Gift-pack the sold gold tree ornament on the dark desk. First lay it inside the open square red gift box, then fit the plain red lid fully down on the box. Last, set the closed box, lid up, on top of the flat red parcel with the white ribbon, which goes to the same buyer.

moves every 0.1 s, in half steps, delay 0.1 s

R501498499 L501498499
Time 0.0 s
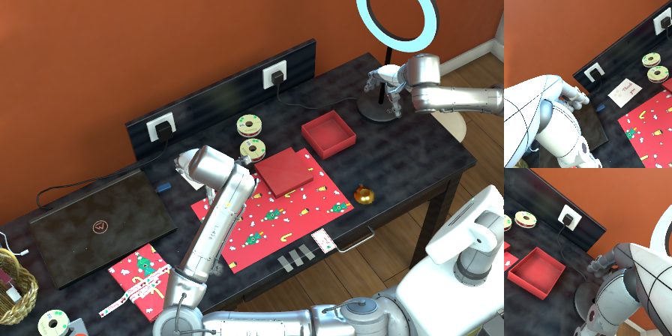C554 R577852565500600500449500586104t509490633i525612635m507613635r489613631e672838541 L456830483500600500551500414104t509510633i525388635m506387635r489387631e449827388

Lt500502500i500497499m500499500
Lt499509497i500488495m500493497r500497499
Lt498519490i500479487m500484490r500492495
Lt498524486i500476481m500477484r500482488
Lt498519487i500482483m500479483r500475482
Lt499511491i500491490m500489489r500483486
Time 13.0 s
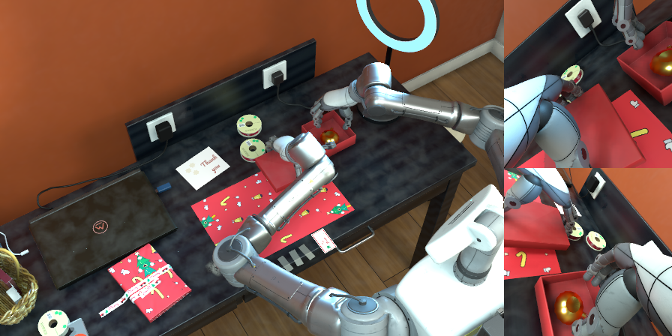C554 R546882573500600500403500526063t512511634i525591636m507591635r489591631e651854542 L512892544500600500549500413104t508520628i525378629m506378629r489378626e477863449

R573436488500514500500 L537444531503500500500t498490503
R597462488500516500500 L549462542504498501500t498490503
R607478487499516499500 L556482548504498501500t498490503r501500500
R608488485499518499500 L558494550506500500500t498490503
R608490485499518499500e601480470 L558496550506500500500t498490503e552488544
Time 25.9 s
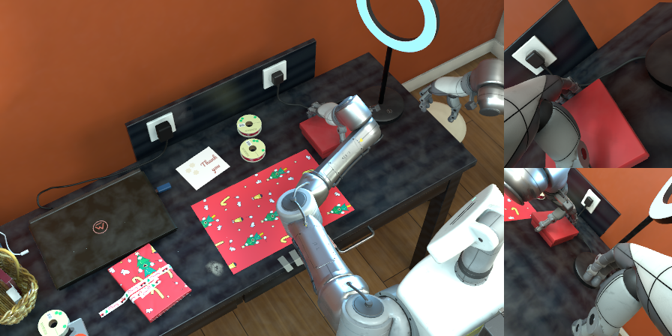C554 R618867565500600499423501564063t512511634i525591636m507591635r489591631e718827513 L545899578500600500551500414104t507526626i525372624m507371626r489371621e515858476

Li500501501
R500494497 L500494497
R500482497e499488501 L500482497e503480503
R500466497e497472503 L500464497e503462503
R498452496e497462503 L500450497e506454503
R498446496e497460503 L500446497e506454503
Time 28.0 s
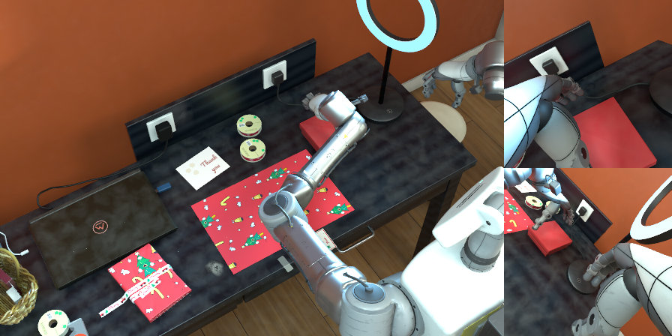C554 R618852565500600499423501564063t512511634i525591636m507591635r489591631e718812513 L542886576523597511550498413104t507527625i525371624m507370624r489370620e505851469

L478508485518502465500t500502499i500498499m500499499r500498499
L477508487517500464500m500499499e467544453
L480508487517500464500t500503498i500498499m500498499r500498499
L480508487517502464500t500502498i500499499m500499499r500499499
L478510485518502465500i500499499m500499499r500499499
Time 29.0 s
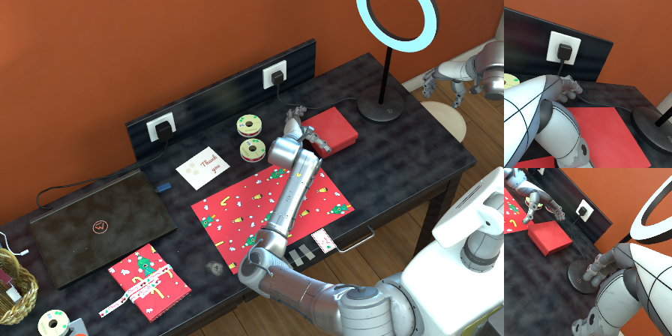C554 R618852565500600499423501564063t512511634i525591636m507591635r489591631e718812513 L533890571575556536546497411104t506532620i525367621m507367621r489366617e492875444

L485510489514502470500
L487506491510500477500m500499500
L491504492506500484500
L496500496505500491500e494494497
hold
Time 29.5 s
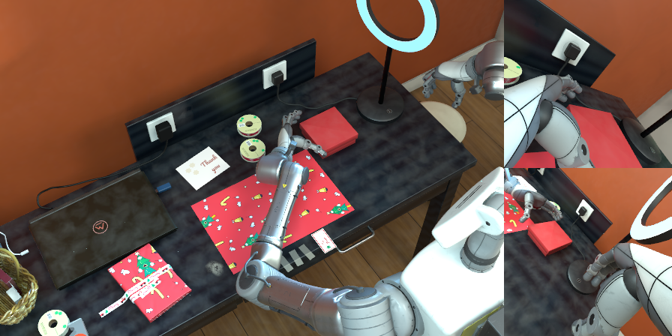C554 R618852565500600499423501564063t512511634i525591636m507591635r489591631e718812513 L530891569585534540544497410104t506532619i525366620m507366620r489365616e491879438

hold
hold
L504506498
L508514500499500501500i500501500m500501500r500501500
L510522501t500499500
L511524502t500499502i500501501m500501501r500501501
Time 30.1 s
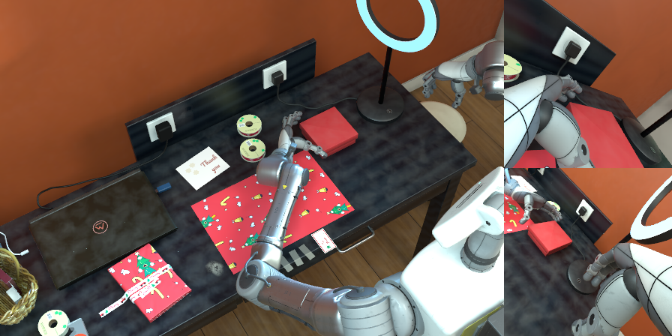C554 R618852565500600499423501564063t512511634i525591636m507591635r489591631e718812513 L531893570585534540544497410104t506532619i525366620m507366620r489365616e491879438

L510522501t500497502i500501501
L504516498t500500501i500500501
L501508499
hold
hold
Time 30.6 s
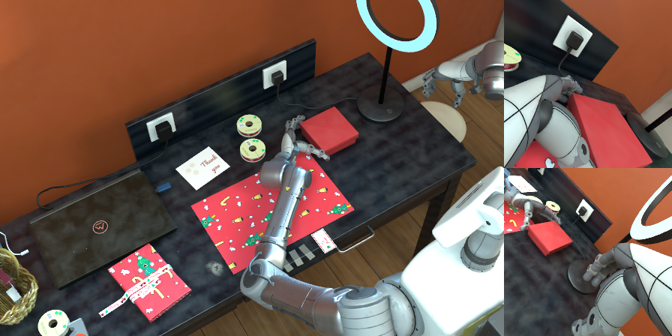C554 R618852565500600499423501564063t512511634i525591636m507591635r489591631e718812513 L533898571585535540544497410104t506531621i525367621m507367621r489366617e493880439

Lt500500502i500503502m500502502r500502501
Lt500495505i500507505m500505505r500505504
Lt501491505i500509507m500508507r500508507
Lt501489504i500510507m500510507r500510508
Lt500496502i500502501m500511506r500511507
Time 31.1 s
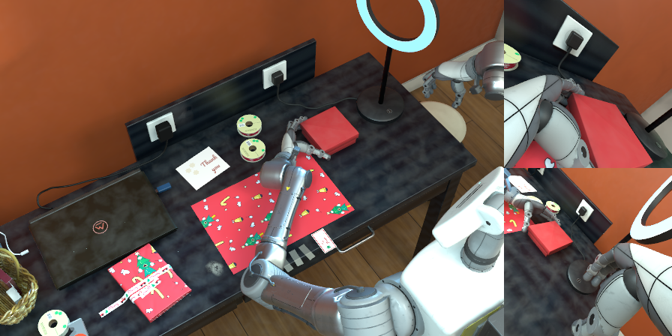C554 R618852565500600499423501564063t512511634i525591636m507591635r489591631e718812513 L533898571585535540544497410104t507526625i525373627m507373628r489373623e494881439

Lt499507496i500498498m500511506r500511506
Lt499508496i500502501m500501500r500505503
Lt498490504i499513505m500503499r500502501
Lt498469512i499523508m500507500
Lt498457511i499526506m500513501
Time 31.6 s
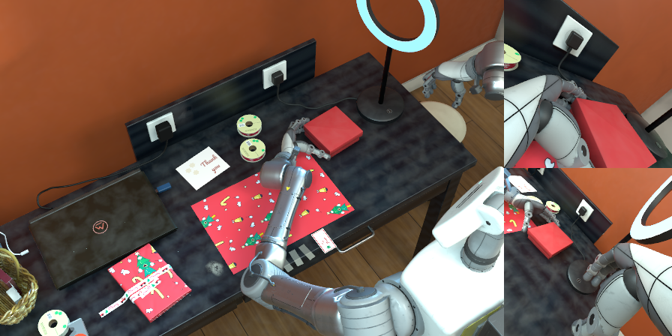C554 R618852565500600499423501564063t512511634i525591636m507591635r489591631e718812513 L533898571585535540544497410104t507522628i525384631m507383631r489384630e494881439

Lt498464506i499519503
Lt500464498i499521503m500516503r500503502
Lt499479499i500509502m500509503r500506502
Lt497496498i500510499m500514501r500509501
Lt497506499i501517496m500514500r500510500
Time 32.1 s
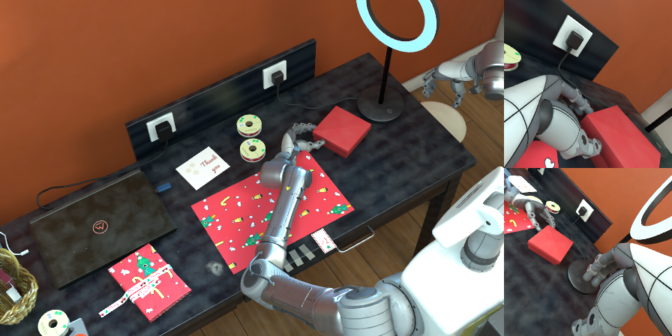C554 R618852565500600499423501564063t512511634i525591636m507591635r489591631e718812513 L533898571585535540544497410046t515472636i524414637m507405635r489390631e494881439

Lt500496496i500521497m500527499r500511500
Lt495521500i501477501m500484501r500497500
Lt499503499i500504500m500500501r500511500
Lt496521501i500472500m500483501r500493500
Rt499495501i500507499m500503500 Lt497513500i500482499m500486499
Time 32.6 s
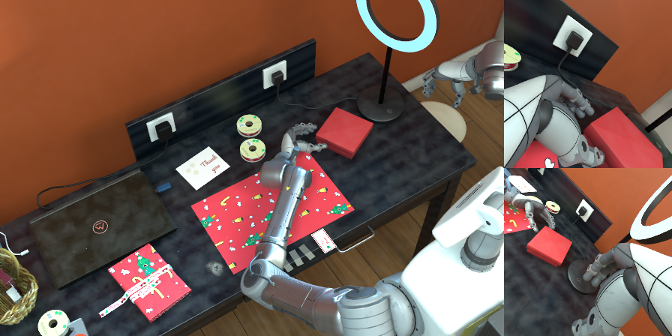C554 R618852565500600499423501564063t512511634i525591636m507591635r489591631e718812513 L533898571585535540544497410056t513485636i525417638m507411637r489401632e494881439

Rt497479499i500525494m500516497r500508499 Lt497513500
Rt495464492i500539485m500531491r500526494 Lt498504499
Rt495460483i499536483m500543481r500537487 Lt499501499
Rt497471483i500526483m500530484r500539480 Lt499500500
Rr500525484 Lt499500500
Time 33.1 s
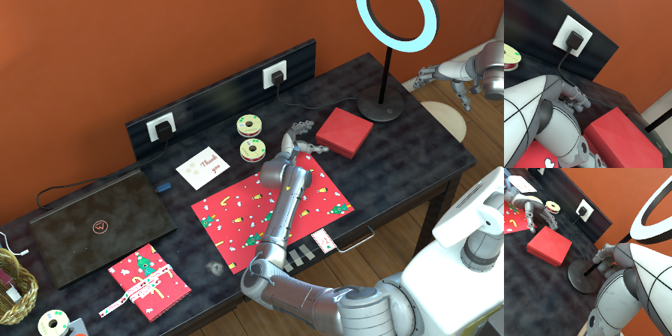C554 R618852565500600499423501564104t507474625i525633620m507631622r489624622e718812513 L533898571585535540544497410087t510498635i525396637m507394636r489391631e494881439

Rm500508493r500513490 Lt499500500
Ri500502498 Lt499500500
Rt500500498i500499502m500502500r500500501 Lt499500500
R491502498t500499499i500498502m500499502 L498496496t498504499i500496498m500496498r500497498
R477510501t500499499i500499501m500500501r500499500 L494496495t497518494i500483493m500484493r500486493
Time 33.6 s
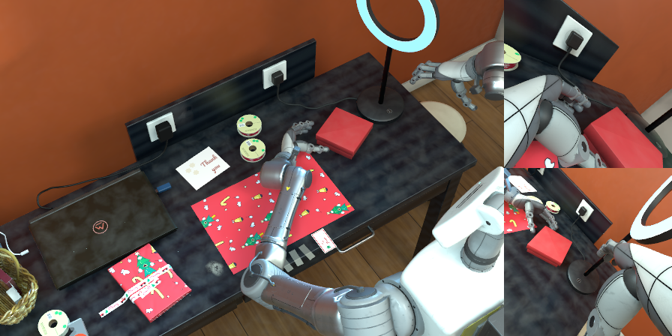C554 R618852565500600499423501564104t506462616i525641614m507641614r489642610e718813514 L533898571585535540544497410089t510499635i525395636m507393635r489390631e494881439

R459520506501498501500t500500499i500499500m500499500r500498501 L491496495t496530487i500478489m500480490r500481490
R440532510501496501500t500499499i500499501m500499501r500499501 L491496495t497528485i500479488m499479488r500480488
R424540512500494500500t500501501i500497503m500496503r500497503 L490494493t498517489i500485490m499485491
R414544514501494499500t500502501i500499500m500499500r500496504 L490494493i500491494r500493495
R410548515503496500500t499505504i500499501m500499500r500497503 L490494493501502499500i500496497m500497498
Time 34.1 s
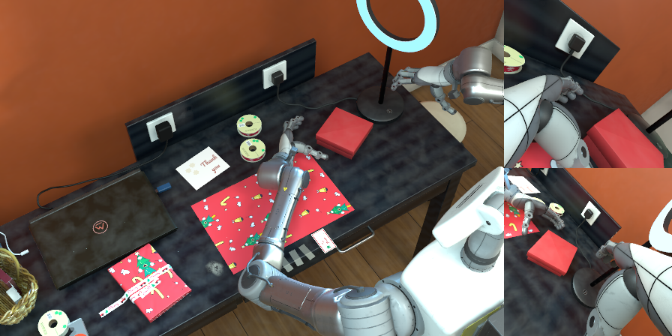C554 R603860568500600499421501561104t506462616i525638616m507639616r489639612e708825523 L531897570585535540544497410104t507526626i525368621m506367621r489366617e492880438

R407548516501496501500t500501501i500497503m500497503 L493494493r500499499
R407548516501494501500t500504502m500496504r500498502 L493494493
R409548514t500501500i500500499m500501500r500497503 L490494493
R410548515504496501500t500505503i500499500m500500499 L490494493
R410548515503494503500t500502501i500497503m500497503r500498502 L491494492
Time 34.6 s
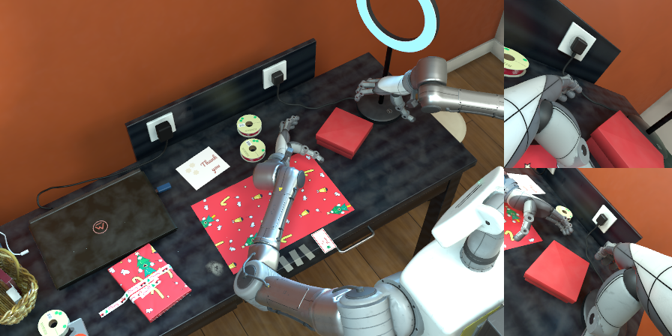C554 R576875573501600499418501557104t506467619i525636617m507637617r489634617e680844535 L528896569585534540543497410104t506533619i525366620m506365620r489365616e489878437

R413546515501494501500t500503504i500497503r500498501 L493494493503502500500
R420542514501496501500t500502504i500497504m500496504r500498501 L491494495
R438534511t500502502i500499500m500499500 L491494495
R456524506503498503500t499505503i500497501m500499500r500499501 L493494493
R476512503t500500501i500499500 L495494493
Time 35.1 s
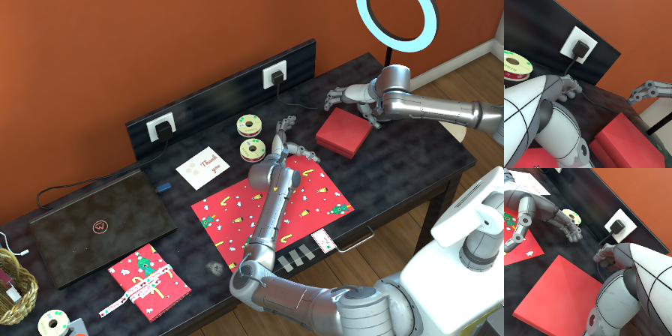C554 R557886577500600499416500554104t507471623i525632621m507633621r489632619e662851537 L526896568586533540543498410104t506533619i525366620m506365620r489365616e487877436

R492504500t499503501i500498502m500498501
Rt499505502i500496503m500497501
Rt499508503i500495503m500497501
Rt499507503i500496502m500498501
Rt499494497i500503498m500503499
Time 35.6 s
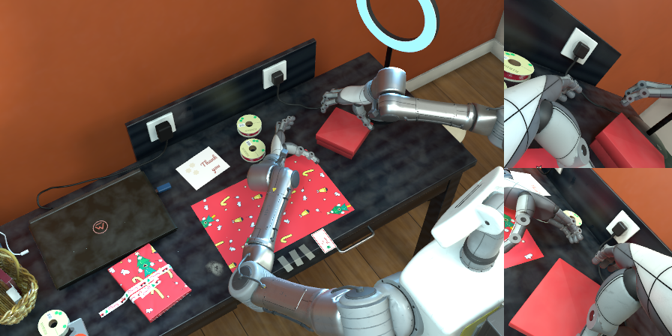C554 R556886577499600500416499554104t507479628i525627624m507629622r489632619e661852537 L525896567586533540543498410104t506533619i525366620m506365620r489365616e487877435

Rt498496498i500502499m500502499
Rt498501501i500499501m500500501 L503496497
Rt499506503i500496502m500498501
Rt499494497i500503499m500500501
Rt499492496
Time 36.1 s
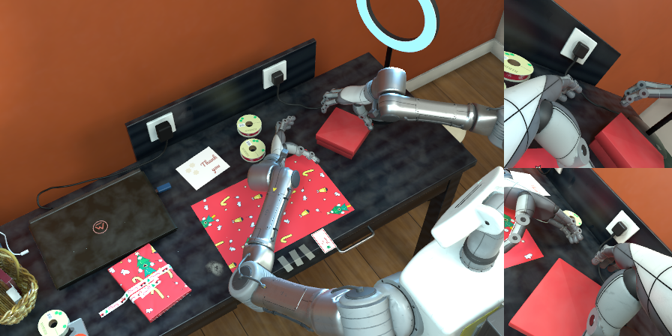C554 R556886577499600500416499554104t507478628i525626625m507630623r489632619e661852537 L525895567586533539543498410104t506533619i525366620m506365620r489365616e487877436

hold
R500500497
R499510499
R499522499
R500530500500500497500
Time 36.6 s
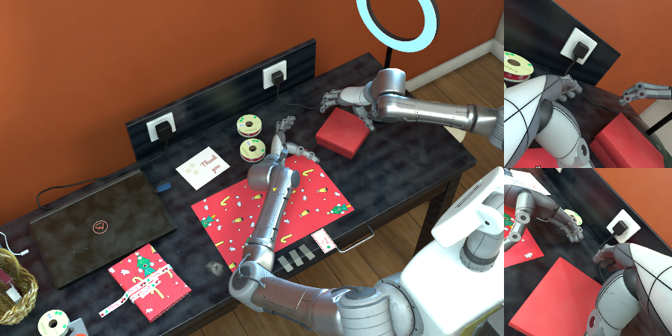C554 R556888577499600500416499554104t507472625i525631623m507631623r489632619e661852537 L525895567586533539543498410104t506533619i525366620m506365620r489365616e487877436

R500534500t500499499i500499500
R499530499m500499501
R499526499
R500522497
R500518497 L503498497
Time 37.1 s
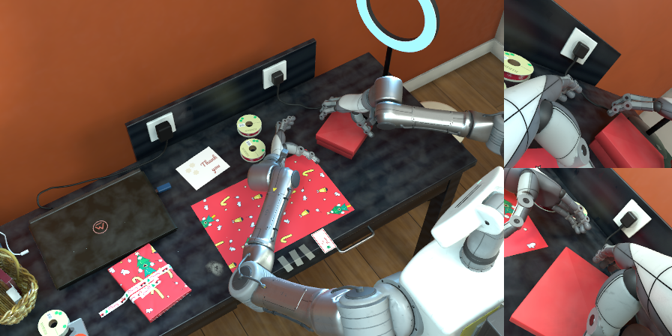C554 R556897578501600500416501554104t506471624i525630623m507630624r489632619e660856535 L525895567586533539543498410104t506533619i525366620m506365620r489365616e487877436

R501510499t500499500
hold
hold
R500496497t500501500i500500501m500498502r500498502
Rt501504501i500496504m500494505r500495504
Rt501509502i500493506m500491506r500492506
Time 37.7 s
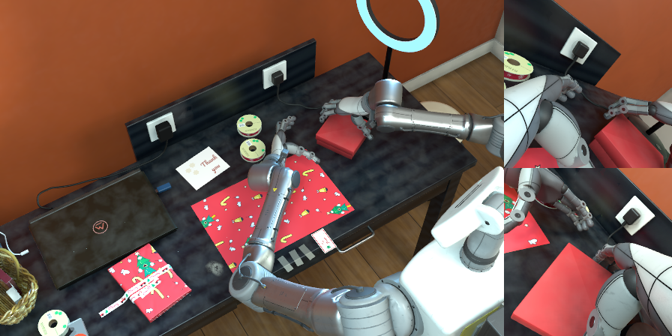C554 R556899577501600500416501554104t507472625i525630623m507630624r489631620e660858535 L526896567586533539543498410104t506533619i525366620m506365620r489365616e487877435

Rt501507503i500490507m500490506r500490507
Rt499496498i500495503m500499500
Rt499499499i500497500m500499499r500499500
Rt499504501i500497500m500499499r500498501
Rt499508503i500496500m500497500r500499500
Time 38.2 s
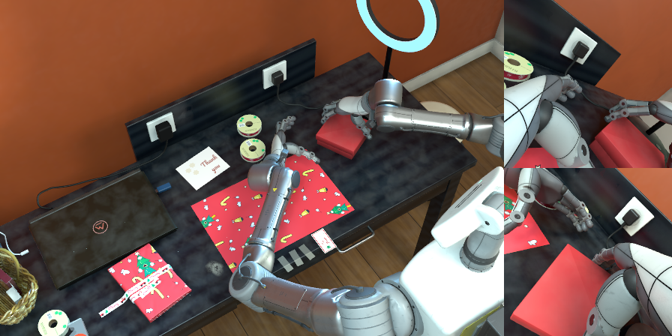C554 R556898578500600500416500554104t507474626i525624628m507623629r489622627e660858535 L526896567586533539543498410104t506533619i525366620m506365620r489365616e487877436

Rt498507503i500497501r500498501
Rt499509504i500495503m500495502r500497501
Rt499509503
Rt498508503
Rt498508503
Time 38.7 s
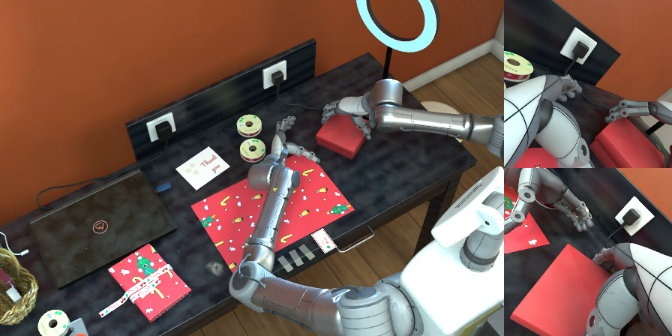C554 R556898577500600500416500554104t507478627i525623629m507621630r489622627e660858535 L526895567586533539543498410104t506533619i525366620m506365620r489365616e487877436

Rt498508503i500494502m500496502r500497501
R497500497500504500500t498509503i500495502
R494500497500508500500t498509503
R491500498500510500500t498509503
R491500498500512500500t498508503
R491500498499512499500t498508503
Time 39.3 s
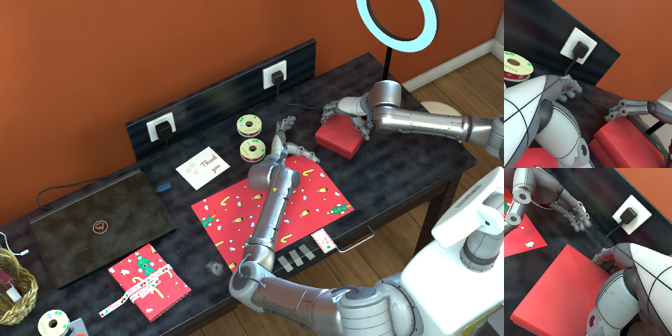C554 R555898577500600500419500558104t507478627i525622629m507621631r489621627e659859534 L526895567586533539543498410104t506533619i525366620m506365620r489365616e487877436

R493500499499512499500t498509503i499496502
R493500499501512499500t498509503
R491500498501512499500t498509503
R491500498500512500500t498508503
R491500498500512500500t498508503i500496501
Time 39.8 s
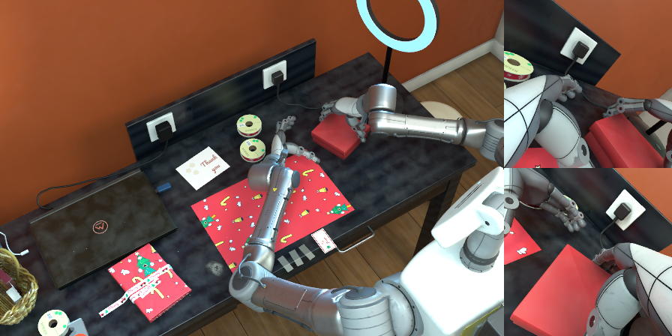C554 R552898577500600501426500567104t507478627i525622629m507621631r489621627e655861534 L526895567586533539543498410104t506533619i525366620m506365620r489365616e487877436

R491500498499512499500t498509503r500497501
R491500498499512499500t498509503i500497501
R491500498500512500500t498509503
R491500498500512500500t498508503
R491500498499512499500t497508503
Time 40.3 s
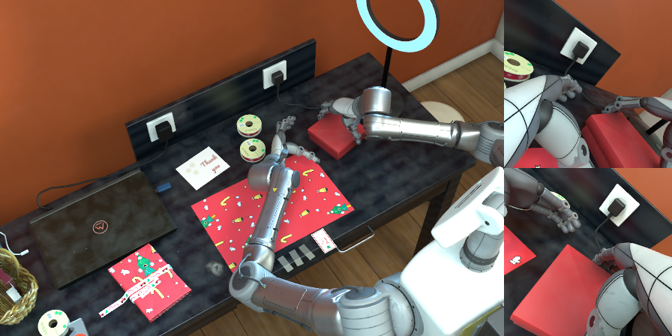C554 R550898577499600500434499575104t507478627i525622629m507621631r489621627e652863533 L526895567586533539543498410104t506533619i525366620m506365620r489365616e487877436

R491500498500510497500t497508503
R493502499501512499500t498509503
R493502499500512500500t498510503
R491500498499512499500t497510503
R491500498499512499500t497509503m500496501r500496501
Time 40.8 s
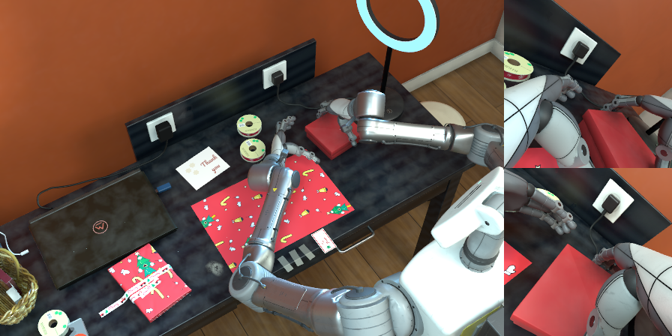C554 R548899577500600501443499582104t507478627i525622629m507621631r489621627e646864532 L526895567586533539543498410104t506533619i525366620m506365620r489365616e487877436

R491502498500512500500t497508503
R491502498500510500500t497508503
R494502497499510499500t497509503r500497501e482496502
R494500497499510499500t497510503
Rt497510503
